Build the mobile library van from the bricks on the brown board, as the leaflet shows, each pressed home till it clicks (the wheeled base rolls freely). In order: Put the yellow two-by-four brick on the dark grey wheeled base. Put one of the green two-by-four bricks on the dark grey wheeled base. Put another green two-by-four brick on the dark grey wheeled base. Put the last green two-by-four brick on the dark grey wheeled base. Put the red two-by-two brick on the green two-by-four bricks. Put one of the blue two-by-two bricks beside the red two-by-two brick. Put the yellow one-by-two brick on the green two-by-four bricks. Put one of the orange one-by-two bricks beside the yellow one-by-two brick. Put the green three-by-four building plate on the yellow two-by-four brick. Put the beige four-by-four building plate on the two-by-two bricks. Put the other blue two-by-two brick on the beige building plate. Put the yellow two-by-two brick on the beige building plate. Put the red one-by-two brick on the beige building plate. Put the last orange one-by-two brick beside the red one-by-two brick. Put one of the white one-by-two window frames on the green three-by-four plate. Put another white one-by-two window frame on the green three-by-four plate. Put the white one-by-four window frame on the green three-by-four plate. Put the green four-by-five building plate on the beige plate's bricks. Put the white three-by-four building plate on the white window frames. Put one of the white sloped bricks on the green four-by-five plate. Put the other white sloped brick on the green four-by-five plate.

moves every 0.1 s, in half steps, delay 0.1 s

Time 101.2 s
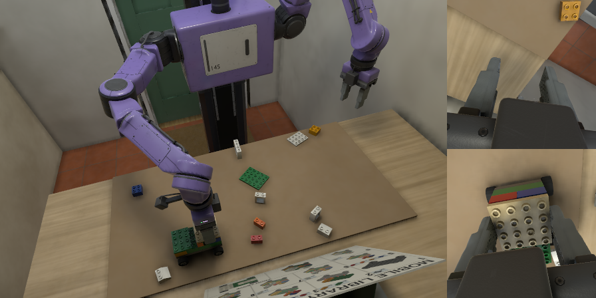C545 R477667343500600499525499403063e423602406 L596646440500600499444501583049e568534494

hold
hold
hold
R494542498503500502500
R494538498
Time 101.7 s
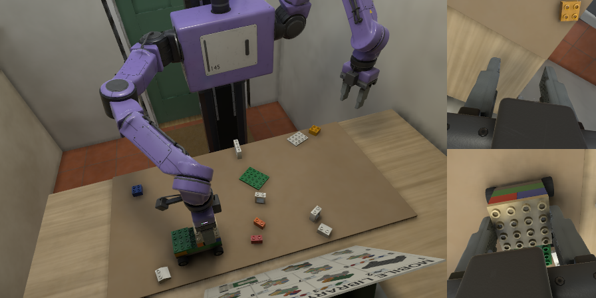C545 R477667343500600500525500403063e423602406 L596646440500600499444501583049e568534494

R496522500502500501500
R497506501500500500500
R499504502
R500502500500500500514
R502502501500500500508
